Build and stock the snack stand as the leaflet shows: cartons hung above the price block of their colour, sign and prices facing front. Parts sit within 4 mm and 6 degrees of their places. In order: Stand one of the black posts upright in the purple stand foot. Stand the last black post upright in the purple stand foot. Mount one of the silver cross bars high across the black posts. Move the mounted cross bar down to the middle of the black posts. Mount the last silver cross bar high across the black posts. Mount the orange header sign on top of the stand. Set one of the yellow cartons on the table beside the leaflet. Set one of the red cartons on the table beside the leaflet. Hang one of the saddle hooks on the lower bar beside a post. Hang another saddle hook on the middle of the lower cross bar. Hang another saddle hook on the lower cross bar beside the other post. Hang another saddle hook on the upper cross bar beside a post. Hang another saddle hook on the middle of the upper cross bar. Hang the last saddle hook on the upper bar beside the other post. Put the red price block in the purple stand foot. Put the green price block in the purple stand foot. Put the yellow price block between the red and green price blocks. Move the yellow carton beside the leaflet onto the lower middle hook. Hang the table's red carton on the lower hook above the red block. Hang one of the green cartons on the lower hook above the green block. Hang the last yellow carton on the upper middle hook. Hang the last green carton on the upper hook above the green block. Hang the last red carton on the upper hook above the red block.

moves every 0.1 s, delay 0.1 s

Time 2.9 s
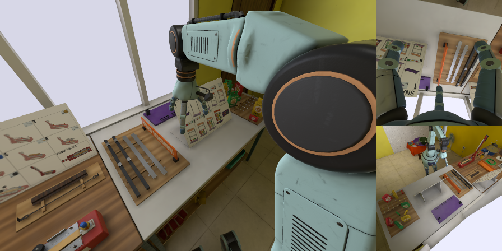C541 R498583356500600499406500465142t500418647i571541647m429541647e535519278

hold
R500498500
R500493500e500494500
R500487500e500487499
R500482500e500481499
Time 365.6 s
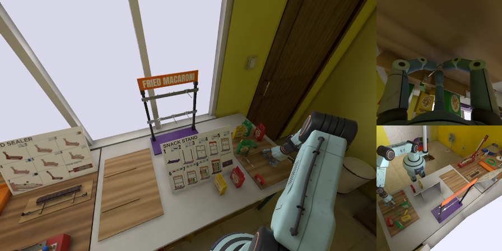C541 R634694385488595528407499464013t500485632i513508632m487508632e600571323

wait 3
R500501500t500505500i496498500m504497500
hold
R500501500t500505500i496498500m504497500
Rt500499500i498499500m504497500
Rt500499500i501500500m505497500
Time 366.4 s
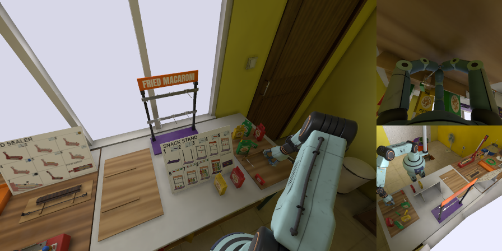C541 R634694385488595528407499464006t500489633i510507633m491505633e600572323

Rt500503498i498498498m503498497
R500501500503499501500t500506497i494496496m505497495
R500501500505499502500t500507496i494496495
R500499500505500502500t500505497i496497497m503497497
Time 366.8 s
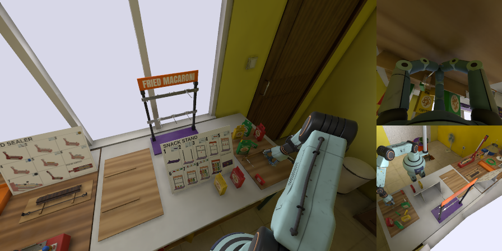C541 R634694385488595530407499463003t500490632i509506632m494505632e600572323

R500498500504501502500
R501498500503500501500i498496498m502496497
R501498500m502495497
hold
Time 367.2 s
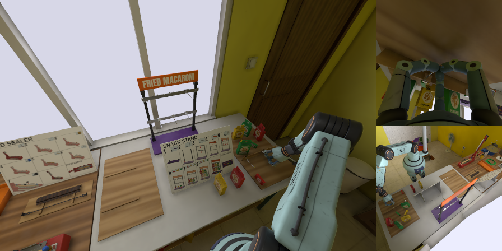C541 R634694385486592535407499464001t500490632i507506631m494505632e602571322

hold
hold
Rt500505497i497496497m503494496
hold
Ri497495497
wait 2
R500499500t500506496m503493495
R499497500i496495497
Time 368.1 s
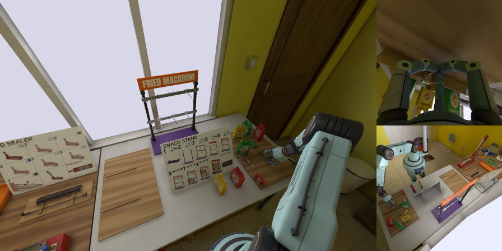C541 R634693385485592536407500463001t500490632i507505631m494505632e602571322

R499494500
R500490500
R500485500m504493495
R499479501
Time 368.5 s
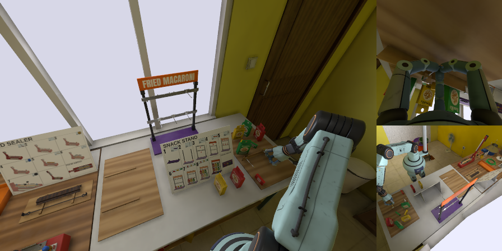C541 R633691385486592536407500463001t500490632i507505631m494505632e601569321

R497471509501500498500
R492465519504499497500
R481468532508499496500
R472474544511498495500
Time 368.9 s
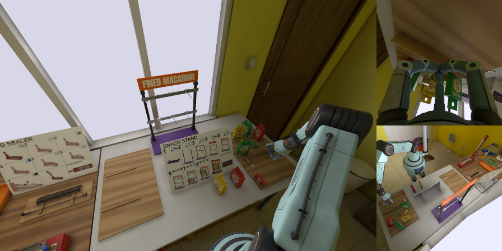C541 R632679389488592538407503463001t500490632i507505631m494504632e597561320

R467476551512498493500
R465476551513499493500i497495497m503492495
R464473549513500493500
R465471546512500493500
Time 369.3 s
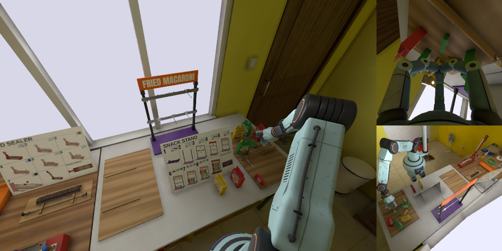C541 R619668410495585553409518463001t500490632i507505631m494504632e586556324

R464467544512501493500
R463464541512502493500t500504498i500496499m501495498
R461460538511503493500t500503499i501497500m500497499
R461459534510503494500
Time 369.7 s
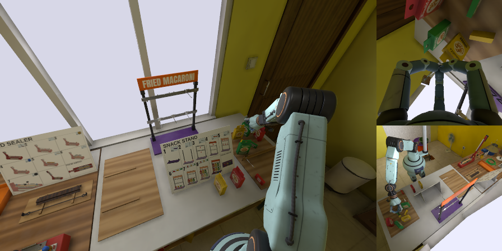C541 R604654429504574567411534468001t500490632i507505631m494504632e573552326

R460457530509504495500t500504497
R461457525508504496500
R460456520507504497500
R458456515505505498500
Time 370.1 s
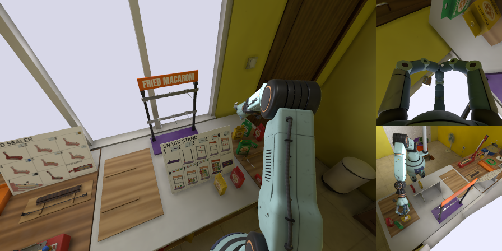C541 R587636442514565575413544478002t500490632i508505632m494504632e560546326

R457458509504505499500
R456460505502505500500
R455463500500504502500
R453467494498504503500
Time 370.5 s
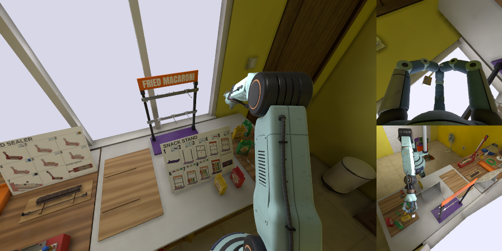C541 R568617447521559578413547487002t500490632i508505632m494504632e549540321

R449468488496503504500
R445472483494502506500
R444478479492501508500
R443482475490500508500
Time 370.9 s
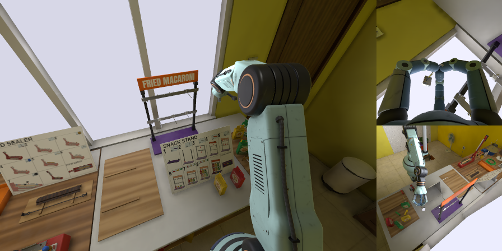C541 R547604442521565573409541489002t500490632i508505632m494504632e540534315

R442487471489498509500
R442491469488497510500
R445495469487495510500
R444498468486494510500
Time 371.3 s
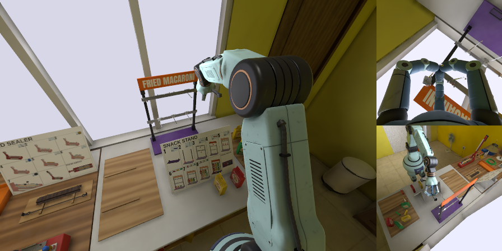C541 R522598430510577563405527482002t500490632i508505632m494504632e533529308

R445502469485493510500
R445504473486492509500
R447506486489492509500t500504498i499497498
R453508501492493509500
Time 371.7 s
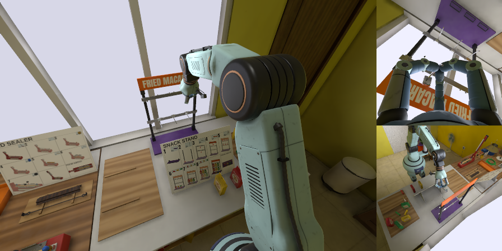C541 R497598416493588546405509469002t500490632i508505632m494504632e528529306

R467509517498495507500
R482509525504498504500
R492506521505500503500
R496503513504500502500
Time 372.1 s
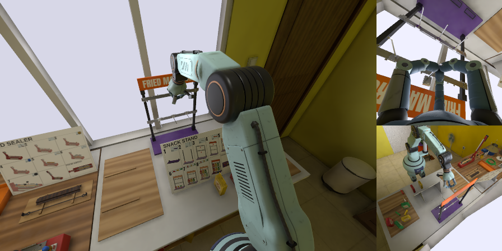C541 R481601421482589542407499462002t500490632i508505632m494504632e523536313

R499501506
hold
hold
hold
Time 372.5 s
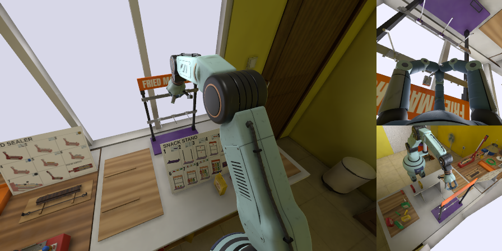C541 R480602424481587545407499462002t500490632i508505632m494504632e523538315

hold
R500503502498502501500
R499505504496503502500
R498506505497502501500
R499505503
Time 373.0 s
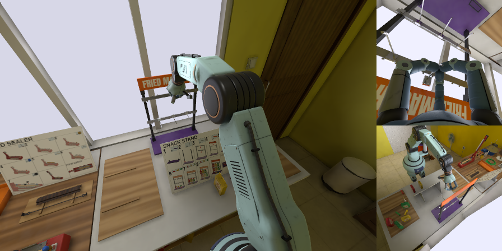C541 R480603425480588543407496464002t500490632i508505632m494504632e522540317

R499505500
R500504500
hold
R500501502
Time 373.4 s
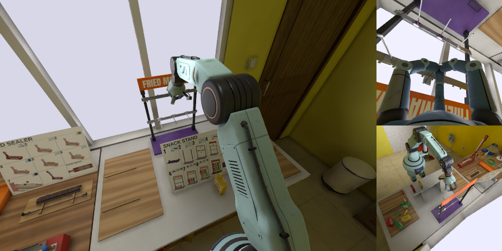C541 R479605426481589542406496465002t500490632i508505632m494504632e522541318

R499500502
R499500502
R499500502
R499500502
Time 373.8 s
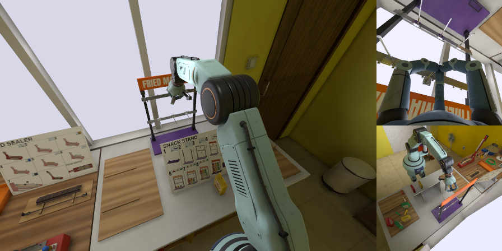C541 R479606427481589542406496465002t500490632i508505632m494504632e522542319

R499500503
R499500503
R500499502497499499500
R501497500495499498500
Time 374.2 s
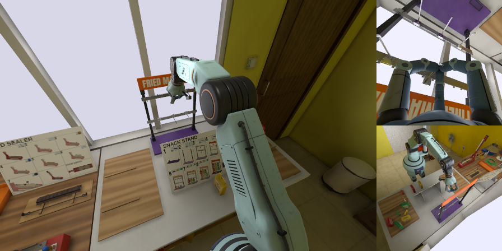C541 R479606428481589542406496465002t500490632i508505632m494504632e521543320

R500497500494501498500
R498497499493503497500
R498496499491502496500
R500495499490499496500
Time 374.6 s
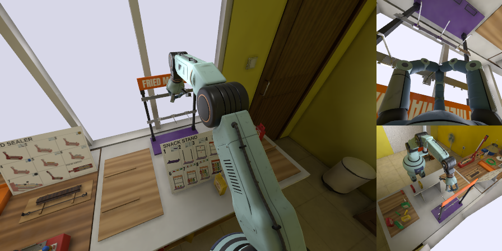C541 R479604427484593534406496466002t500490632i508505632m494504632e519550325

R502497499492499497500
R502499499
R501500498498500499500
hold
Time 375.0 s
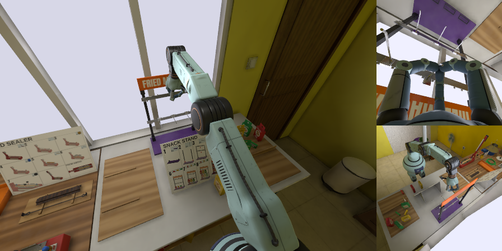C541 R479603427488596524406497466002t500490632i508505631m494504632e516564332

hold
hold
hold
R500501500500499501500
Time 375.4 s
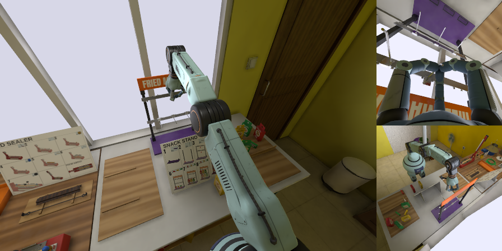C541 R479603426489597523406497466002t500490632i508505631m494504632e516567334

R500502501499499502500
R501502500499500502500
R500504501
R500503500
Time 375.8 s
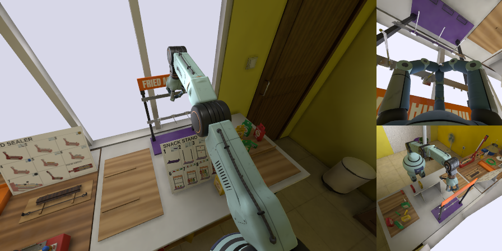C541 R479604426486597522406495466002t500490632i508505631m494504632e517567334

R499504500499500500500
R500504500
R500505500499500499500
R500504500
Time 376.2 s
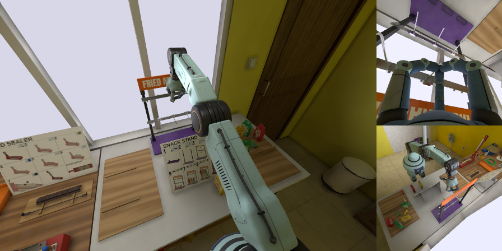C541 R479606426486597521406494466002t500490632i508505631m494504632e517567334

R499505500499500500500
hold
hold
hold
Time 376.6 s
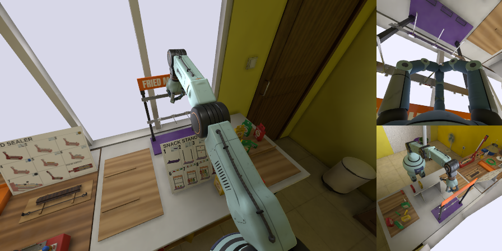C541 R479607426487597520406494466002t500490632i508505631m494504632e516570335

Rt500502499i499499499m500498499
Rt500501500i499500500m501500500
Rt500498500i502501500m498501500
Rt500495500i504502500m496502500
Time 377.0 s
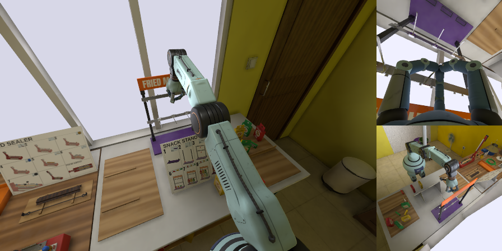C541 R479607426487597520406494466002t500490632i508506632m494505632e516570335

hold
Rt500498500m496502500
Rm497501500
Ri501500501m497501500
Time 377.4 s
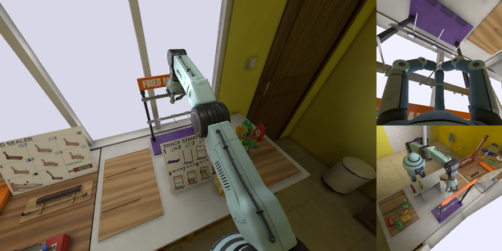C541 R479607426487597520406494466011t500486632i512507632m489507632e516570335

Rt500499500i501500501
hold
R501499499
R501496498
R502491496
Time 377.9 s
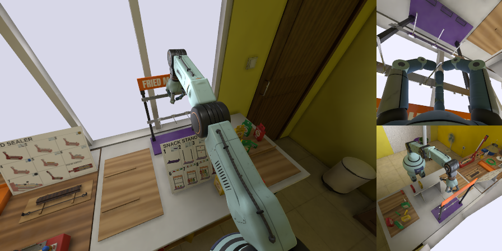C541 R479607426487597520406494466013t500485632i512507632m487508632e516569335

R504487491
R509484485500500499500
R515485479500501498500
R528488479502503494500
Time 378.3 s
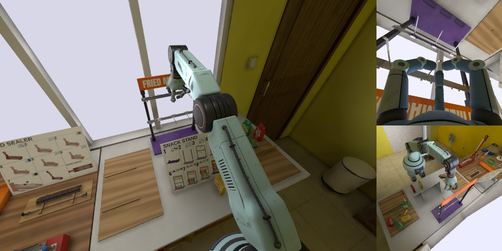C541 R481602422487597520406495466014t500485632i512507632m487508632e519557329

R544491484505506488500
R556494493508509484500
R562498503511509483500
R564501510513508483500
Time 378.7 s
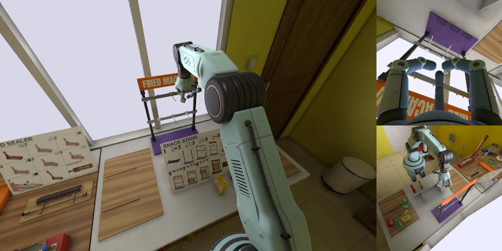C541 R499598416503596528404511474014t500485632i512507632m487508632e525539317

R564503514514507484500
R564505515514506485500
R565507516515504485500
R564510515514502486500
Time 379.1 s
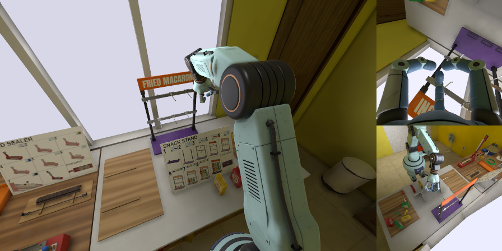C541 R527599422528585544407536488014t500485632i513507632m487508632e531532311

R564513513514500488500
R563520510512497491500
R560527506510494493500
R555535501507492497500
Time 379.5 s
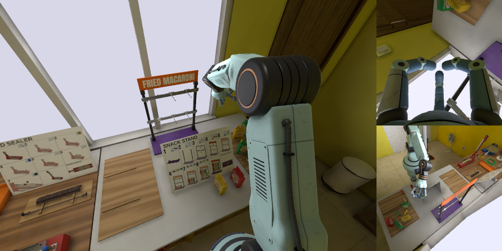C541 R555604427540570559415552496014t500485632i513507632m487508632e538529309

R548540495503491501500
R541543489499491503500
R534544484497492505500
R529544480495493508500
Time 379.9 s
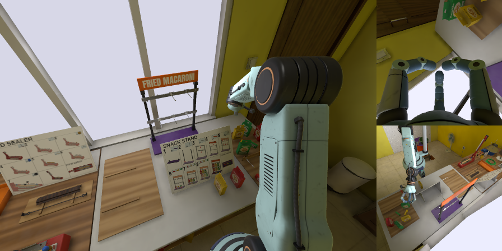C541 R575620425532566568416553488014t500485632i513507632m487508632e548530311

R526544475493493509500
R524544471492493510500
R521542468491495511500
R519542464489496512500
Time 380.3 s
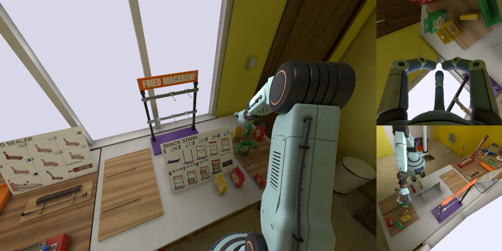C541 R586639415516575564412540475014t500485632i513507632m487508632e558533313

R518544459486496513500
R519544455485496514500
R519542452485496514500
R518541450484497513500
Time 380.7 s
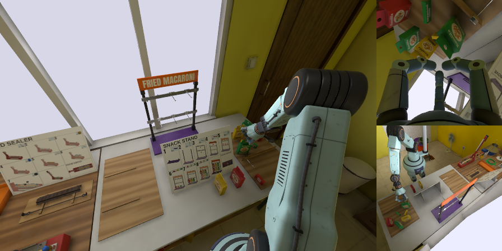C541 R594658397497587549408517464014t500485632i513507632m487508632e569538315

R515542452483497512500
R512543457484497511500
R507543470489498508500
R503539483493499505500
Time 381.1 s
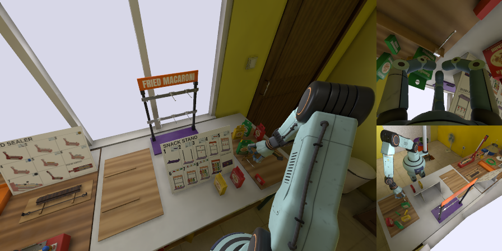C541 R599676376478594528409491459014t500485632i513507632m487508632e582547318

R500527493
R500514498
R500505500
hold
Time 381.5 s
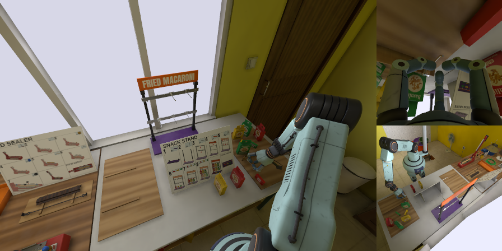C541 R600688371474594522410484459014t500485632i513507632m487508632e587555322

hold
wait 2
R500505501
R500510501
R500511501
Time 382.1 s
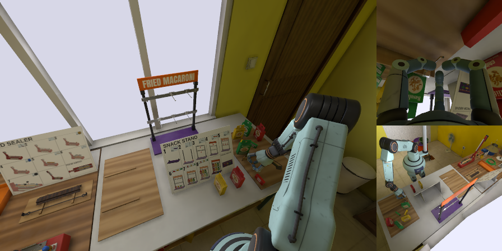C541 R600689372474594522410484459014t500485632i513507632m487508632e588556323

R500509500
R500506500
R500503500
hold
